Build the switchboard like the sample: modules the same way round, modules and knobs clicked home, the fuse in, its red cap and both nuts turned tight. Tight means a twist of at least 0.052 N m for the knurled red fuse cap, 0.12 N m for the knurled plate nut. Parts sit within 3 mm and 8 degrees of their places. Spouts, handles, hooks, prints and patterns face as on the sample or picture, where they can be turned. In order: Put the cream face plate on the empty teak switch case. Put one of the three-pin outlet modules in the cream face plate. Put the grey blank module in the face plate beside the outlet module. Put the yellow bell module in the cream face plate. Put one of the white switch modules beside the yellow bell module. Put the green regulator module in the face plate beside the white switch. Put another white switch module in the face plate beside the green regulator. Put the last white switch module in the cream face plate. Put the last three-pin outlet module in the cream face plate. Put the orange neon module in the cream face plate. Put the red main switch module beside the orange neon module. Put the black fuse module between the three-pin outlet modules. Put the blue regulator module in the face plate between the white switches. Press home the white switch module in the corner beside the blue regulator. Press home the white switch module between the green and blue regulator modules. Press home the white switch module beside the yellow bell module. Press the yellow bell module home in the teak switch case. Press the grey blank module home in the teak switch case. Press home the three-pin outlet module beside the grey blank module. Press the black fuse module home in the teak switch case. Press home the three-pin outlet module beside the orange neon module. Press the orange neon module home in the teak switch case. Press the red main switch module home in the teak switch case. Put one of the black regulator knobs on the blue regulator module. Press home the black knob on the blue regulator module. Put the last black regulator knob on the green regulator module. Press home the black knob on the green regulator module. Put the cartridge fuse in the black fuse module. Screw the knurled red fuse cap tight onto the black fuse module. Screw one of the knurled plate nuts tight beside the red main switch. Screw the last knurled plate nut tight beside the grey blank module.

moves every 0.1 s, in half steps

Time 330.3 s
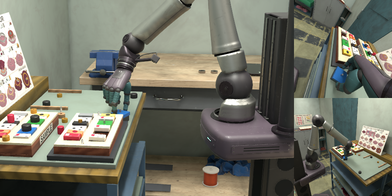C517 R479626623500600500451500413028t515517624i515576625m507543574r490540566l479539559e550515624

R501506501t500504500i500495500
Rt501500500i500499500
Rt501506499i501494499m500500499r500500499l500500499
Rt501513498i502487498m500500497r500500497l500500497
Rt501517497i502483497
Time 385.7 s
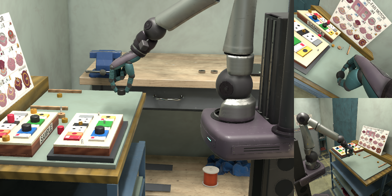C517 R479611635500600500400500509012t515529624i515565625m506545563r490542556l478542551e574512606

R476500362
R477500361
R476498360
R475498361
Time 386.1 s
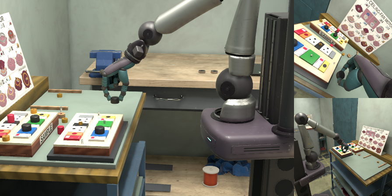C517 R475611612500600501400500509012t515529624i515565625m506545563r489543556l478542551e576512605

R475500364
R478502372
R480504393
R485510421
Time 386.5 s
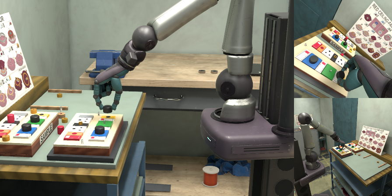C517 R471612590500600501400500509012t515529624i515565625m506545563r489543556l478542551e570511608

R490510451
R496508478
hold
hold
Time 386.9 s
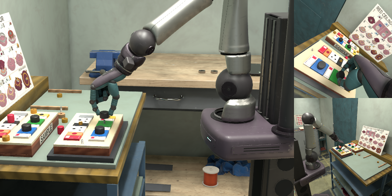C517 R469613583500600500400500509012t515529624i515565625m506545563r489543556l478542551e565512611

hold
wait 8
R502500504
hold
hold
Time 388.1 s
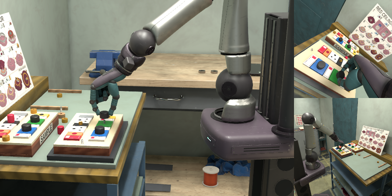C517 R469613584500600500400500509012t515529624i515565625m506545563r489543556l478542551e565512611

hold
R501498501
hold
R503500500
R503504500
R503508500
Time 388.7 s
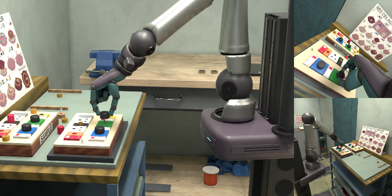C517 R469614583500600500400500509012t515529624i515565625m506545563r489543556l478542551e565512611

R503512500
R501512501
R501512501t502515496
R501510501
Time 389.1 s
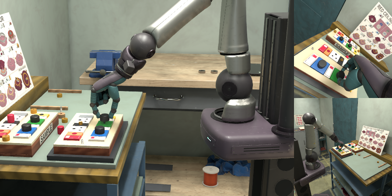C517 R469616583500600500400500509012t515529624i515565625m506545563r489543556l478542551e563512612

R501508501
R501506501
R501504501
hold
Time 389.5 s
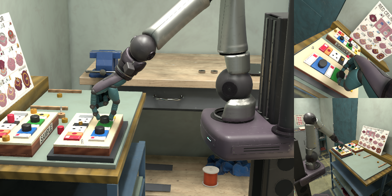C517 R469617583500600500400500509011t515529624i515566625m506545563r489543556l478542551e562512612

hold
hold
R503504503
R503508503t502511497i502489497
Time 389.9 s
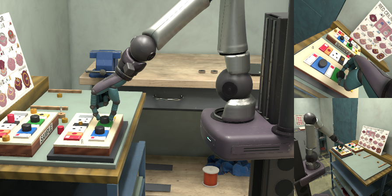C517 R470617583500600500400500509011t515529624i515566625m506545563r489543556l478542551e562512612

R501506501t500504499i500496499
R501500501t500499500i500501500
R501496501t500497500i500503500
R501494501t500495500i500505500
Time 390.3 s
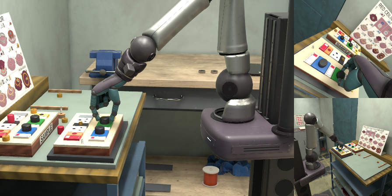C517 R470618583500600500400500509015t516527624i515568625m506545563r489543556l478542551e562512612

R501488501t500494500i500505500m500499505r500498504l501498503
R497480503i500503500m500499506r500499503l500499503
R485472505m500500506r500498507l501498505
R471468506m500500506r500499504
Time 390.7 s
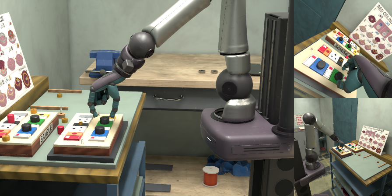C517 R468614584500600500400500509022t515522624i515572625m506544569r490541561l478540555e563512612

R465476506m500499505r500500504e477504520
R465490506r500500502l500500502
R478502507m500500502r500500502
R489510503r500500502l500500502
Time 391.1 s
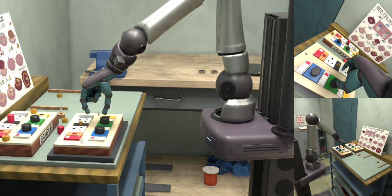C517 R463613584500600500400500509021t515521624i515572625m507543574r490541564l478539558e559513615

R497514503r500500502
R501516501l501500501
R501518501r500499501l501500501
R501520501
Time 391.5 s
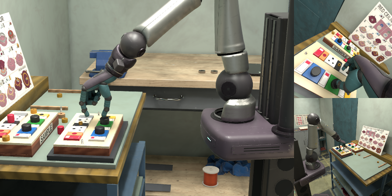C517 R462615584500600500400500509021t515522624i515572625m507544574r490541566l479539559e556513616

R503524503
R503526503t500500501
R503528503
R502530504
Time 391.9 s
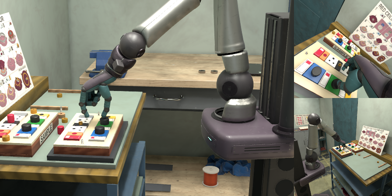C517 R462615584501600499400501509021t513522624i515572625m507544574r490540566l479539559e555513616

R503532506
Rt503500501
Rt504501502
hold
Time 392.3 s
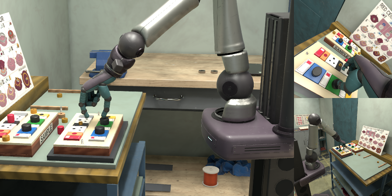C517 R462615584502600499400502508021t512522623i515572625m507544574r490540566l479539559e554513617

Rt505500502
Rt506500502
R503520508
R503500508t507500502
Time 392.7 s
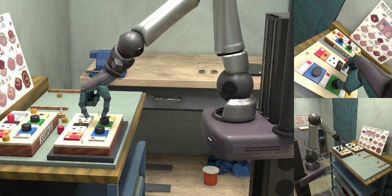C517 R462615584503600499400503508021t513522624i515572625m507544574r490540566l479539559e554513617

R501486511
R495478517t506500501
R483476533t500509499i500490500
R470482554t497509498i500496500
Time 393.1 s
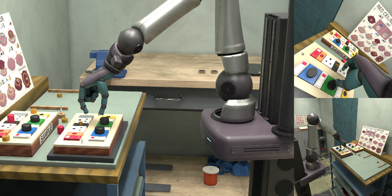C517 R460612587501600500400501509015t518526625i515568625m507544574r490540566l479539559e557513616

R453492576t496507499i500497500
R441496589t498503499i500498499
R434498600t500506498i501492498m500500499r500500498l500500499
R433498604t500500499i500498500m499500500r501500500l500499500e455522565
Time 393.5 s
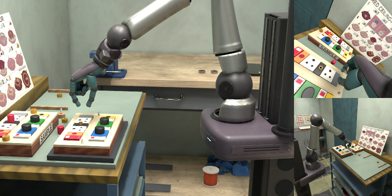C517 R450612602500600500400500509005t515533623i516563624m507544573r490540565l479539559e552514622

R432500605t501504499i501496499m500500499r500500499l500500499
R432504605t500497501i500501501m500500501r500500501l500500501
R433512604t500501500i500499500l500501500
R434522602t500505499i500494499m500500498r500500498l500501498
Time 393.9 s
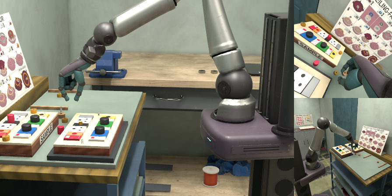C517 R438613620500600500400500509005t516533623i516563625m506544574r490540566l478539559e544519634

R437534597t499500500i499500500m499500500r500500501l501500500
R442542591t500504499i500496499m500500499r500500499l501500499
R453542573t499495501i499504501m500500502r500500501l500500501
R467534554l500500501
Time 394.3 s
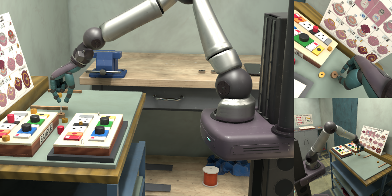C517 R428620634500600500400500509003t515534623i516561625m506544574r490540565l479539559e535527644

R482520532r500500501
Rt500498501
R499502504
hold
hold
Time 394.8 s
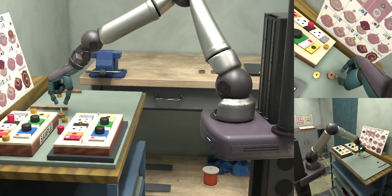C517 R427622637500600500400500509008t515531624i515563625m506544574r490540566l479539559e533530647

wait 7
R501498499
hold
hold
R501504499
R503510500
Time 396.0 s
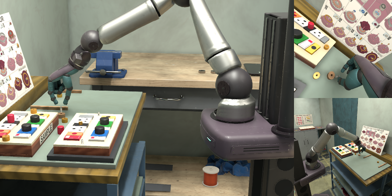C517 R426622637500600500400500509008t515531624i515563625m506544574r490540566l479539559e533530646

R503520500e492508506
R503524500t500505500i500496500
R501520499
R501512499t500505500
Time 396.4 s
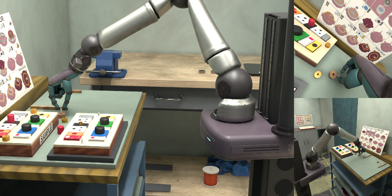C517 R426626637500600500400500509002t515535624i516560625m506544574r490540566l479539559e531531647

Rt500505500i500496500
Rt500505500i500496500
Rt500505500i500496500
Rt500505500i500495500
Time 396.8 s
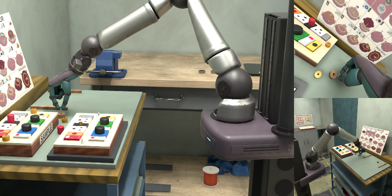C517 R426626637500600500400500509000t515539625i516557626m506544574r490540566l479539559e531531647

Rt501503499i501496499m500500499
Rt501507497i501493497m500500497r500500497l500500497
R503494500l501500497
R503482500t501510497i501491497m500500497r500500497
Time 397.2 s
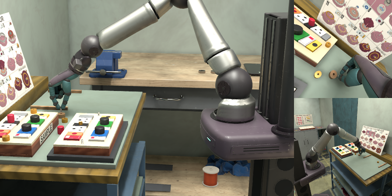C517 R426626637500600500400500509000t515540624i516556625m506544572r490540563l479539557e531531647

R505460494t501508498i501493498m500500497r500500497l501501498
R509436484t501506499i501494499m500500497r500500497l500500498
R518420462m500500497l500500498
R531420436r500501498l500500499
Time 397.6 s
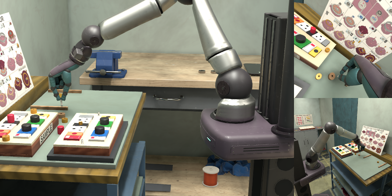C517 R428615633500600500400500509000t515540625i516556626m506544568r490540561l479540555e535528645

R542436409e541458448
R551458390
R555478380
R557490374
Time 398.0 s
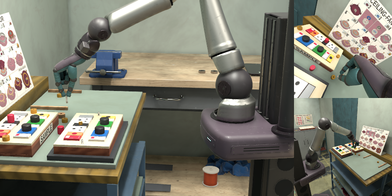C517 R436609615500600500400500509000t515540625i516556626m506544568r490541560l479540554e542520635

R557496374t501507498
R559498375t501506498
R558500380e520484448
R554502387
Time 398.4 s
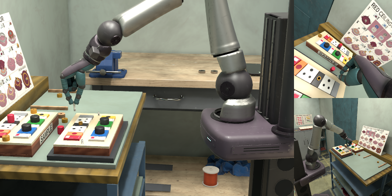C517 R446609594500600500400500509000t515540625i516556626m506544568r490541560l479540554e547516623

R543506404t501507498i501493498
R533510430t501506498i501494498
R521510459
R512506481
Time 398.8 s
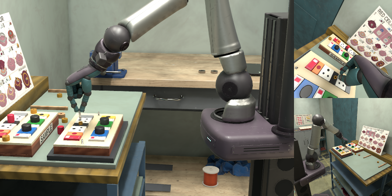C517 R451610582500600500400500509000t515540625i516555626m506544568r490541560l479540554e548515618

R505502494
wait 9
R503500503
hold
hold
hold
R503500503499500504500
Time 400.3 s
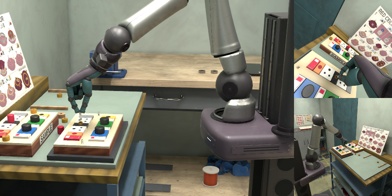C517 R451611582500600500400500509000t515540625i516555626m506544568r490541560l479540554e547515618

R504502501497500506500
R504504501498500509500
R504504501498500509500
R504508501
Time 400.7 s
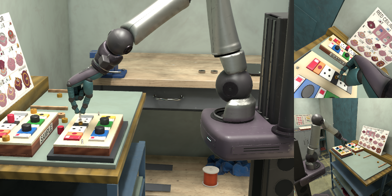C517 R451611582496600499401496509000t515540625i516555626m506544568r490541560l479540554e549515617

R504510501499500504500
R503510503
R503510503
R501510501
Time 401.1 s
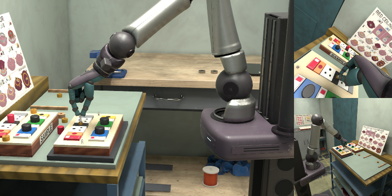C517 R452613582494600498401494509000t515540625i516555626m506544568r490541560l479540554e549515616

R503510500
hold
hold
hold
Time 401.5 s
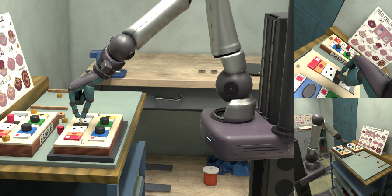C517 R452615581494600498401494509000t515540625i516555626m506544568r490541560l479540554e548515616

R501504501
R501510501
R501514501
R500510503t502505499i501496499
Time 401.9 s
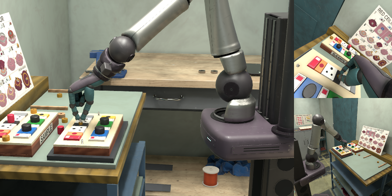C517 R452616581494600498401494509000t515540625i516555626m506544568r490541560l479540554e547515616

R501506501t500502500i500499500
Rt500499500i500501500
Rt499497500i499503500
R503500503t500495499i500505499
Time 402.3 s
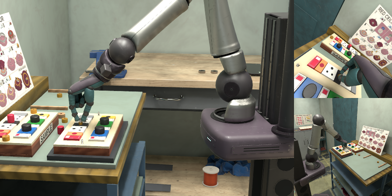C517 R452617581494600498401494509000t515537625i516558626m506544568r490541560l479540554e546515616

Rt500492499i499507499m500500502r500500502l500500502
Rt500494500i499505500r500499504
Ri499502500m500500502r500499504
Rm500500502r500500504l500500502
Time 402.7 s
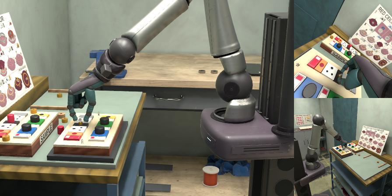C517 R452617582494600498401494509008t515531625i515563626m506544570r490540564l478540556e546515616

Rm500500502r500500502
Rm500500502r500500502l500500502
Rm500500502
R501496501m500500502
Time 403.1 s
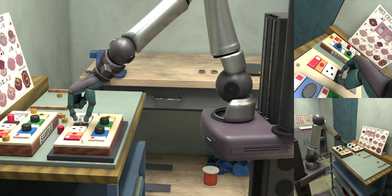C517 R452617582494600498401494509007t515531625i515563625m507544572r490540566l478540558e546515616

R501488501m500500502l500499501
R500474503500496500500t500495500i499505500l501499501
R496454504500486500500
R489440509500472500500i500505500
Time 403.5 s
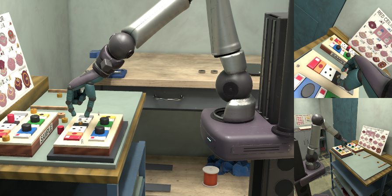C517 R451612582494600498400495505013t515527625i515566625m507544574r490540566l479539559e548515617

R481448515500452497500e505508563
R473464521501436496500e476528607
R465486527503420497500e441560657
R459502530501410499500e423592678
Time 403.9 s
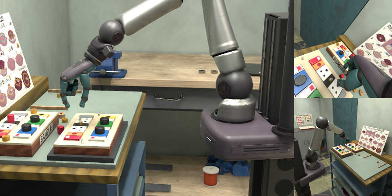C517 R446607585498600498405498467015t515526625i515568625m507544574r490540566l479539559e546518632

R458518535501402499500e409614666
R455538535501398499500e399628635
R455556532503394500500e391644606
R459568528503400500500
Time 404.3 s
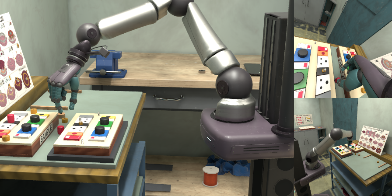C517 R438614591500600499440499420015t515526625i515568625m507544574r490540566l479539559e529539657

R466570523501414501500
R477556517501438501500
R486540512501460501500
R495520506501478501500
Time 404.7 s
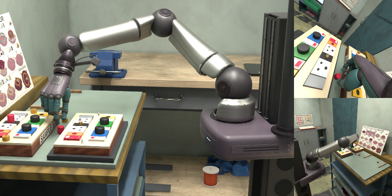C517 R434623594500600499472500404015t515526625i515568625m507544574r490540566l479539559e516558663

R499508501
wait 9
R501498499
hold
hold
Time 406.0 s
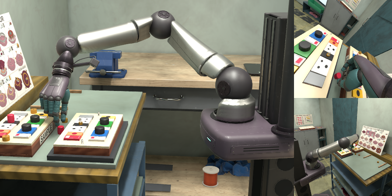C517 R434624593500600500474500403015t515526625i515568625m507544574r490540566l479539559e514559663

R501504499
R501510499
R503522500
R503528500t501508500i500495500
